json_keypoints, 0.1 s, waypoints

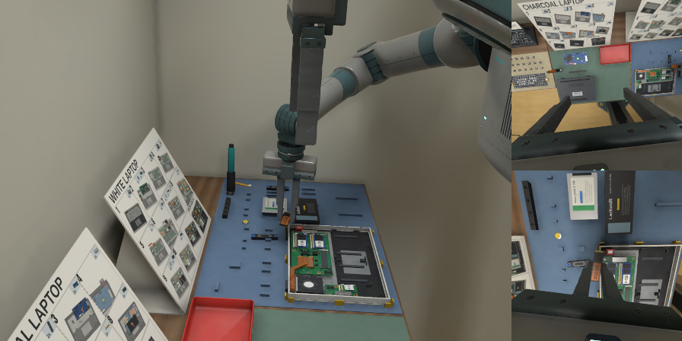R 457 -388 66, 1 -1 -100, -98 21 -1, 21. L 486 193 513, 0 0 -100, 0 -100 0, 128. Base. Camera 550 908 736, -1 -92 -39, -100 0 3
{"right": {"points": [456.2, -386.8, 186.0, 477.3, -392.6, 66.3, 437.2, -384.0, 65.8]}, "left": {"points": [486.2, 192.5, 632.9, 486.0, 118.6, 512.9, 485.8, 266.6, 512.9]}, "base": [0.0, 0.0, 0.000]}

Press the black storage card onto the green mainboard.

{"right": {"points": [423.2, -338.8, 181.8, 441.9, -342.2, 61.9, 405.3, -336.6, 61.8]}, "left": {"points": [485.9, 193.0, 632.9, 486.0, 118.9, 513.0, 485.7, 266.9, 512.9]}, "base": [0.0, -0.3, 0.000]}
